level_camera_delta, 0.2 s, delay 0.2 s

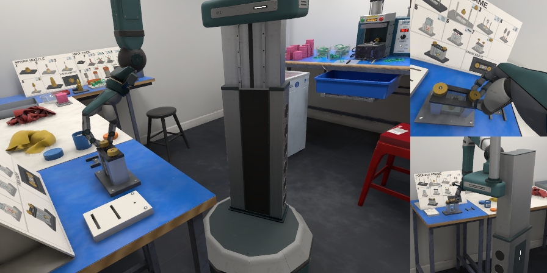R -301 257 639, 6 96 -27, -96 -2 -27, 13, tips 7 33 123, 24 62 125, 3 60 124. Base. Camera 1164, -4 39 92, 99 10 0

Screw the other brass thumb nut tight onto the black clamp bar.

R500500500499500500488t524533484i496476489m502490495 B500500500
